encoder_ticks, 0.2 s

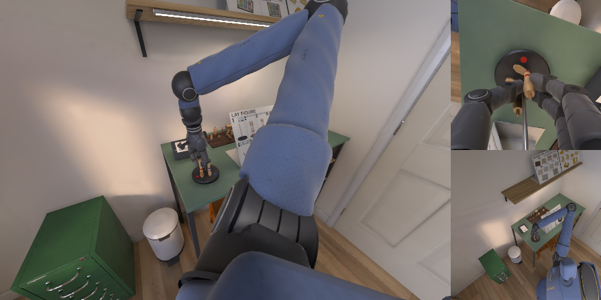R joints 19 127 -23 139 -68 16 159, 368 -600 86, -1 -13 -99, 87 -50 6, 4, tips 0 -13 176, 15 15 177, -15 12 177. Torso joints 581. Base. Head -72 32. Camera 79 -93 518, 26 -80 -53, -95 -31 0
2267,3491,1784,3630,1273,2233,3858,4,0,-13,176,15,15,177,-15,12,177,581,0,0,2048,1231,2412

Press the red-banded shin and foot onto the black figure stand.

2264,3485,1777,3632,1275,2222,3860,0,0,-6,173,15,5,173,-15,11,177,581,0,0,2048,1232,2412
